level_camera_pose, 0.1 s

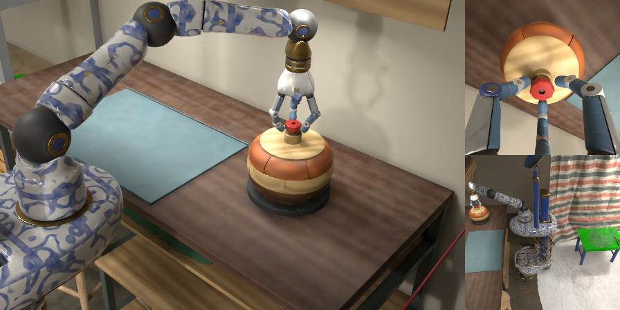R 158 709 1245, 0 100 0, -82 0 57, 47, tips 0 -31 146, 27 16 147, -27 16 147. Base. Camera 918, 1 54 84, 100 -1 0
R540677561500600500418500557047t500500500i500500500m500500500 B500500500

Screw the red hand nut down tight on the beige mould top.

R540677561500600500418500558039t500505500i496498500m505497500
